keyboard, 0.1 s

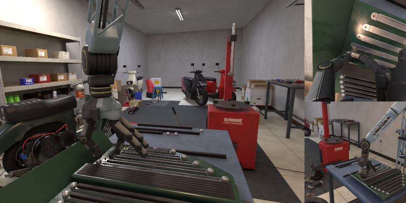R -151 255 525, -1 100 0, 100 1 -1, 20, tips 0 -23 176, 30 123 159, 0 20 178, -30 122 159. Camera 1142, 0 18 98, 100 2 0

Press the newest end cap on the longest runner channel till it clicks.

> f5
